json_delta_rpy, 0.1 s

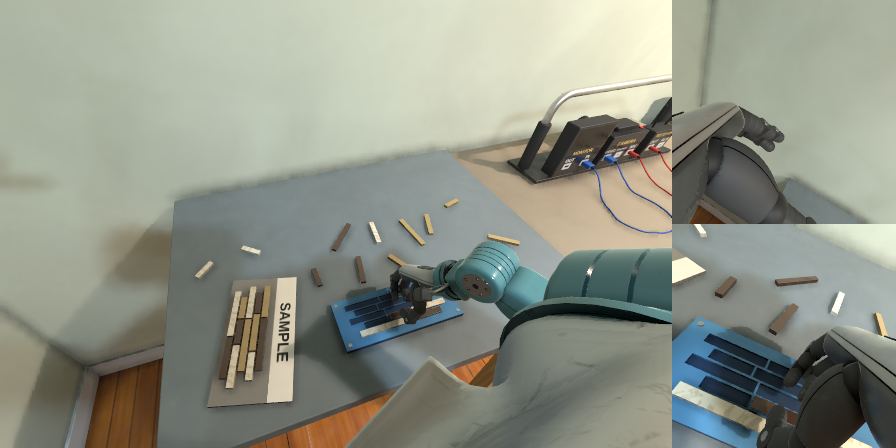R 269 -355 880, 0 37 -93, 87 -46 -18, 12, tips 17 29 106, 17 68 108, 6 43 71. L 461 94 1454, 22 -83 -51, -94 -32 11, 96, tips 15 12 123, 21 -106 124, 4 -106 125. Base. Head -41 44. Camera 110 -54 1430, 54 -47 -70, -65 -76 0

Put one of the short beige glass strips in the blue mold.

{"right": {"position": {"x": 3.8, "y": -6.0, "z": 4.0}, "rotation": {"roll": 0.0, "pitch": -0.8, "yaw": -3.3}, "grip": 0.12}}
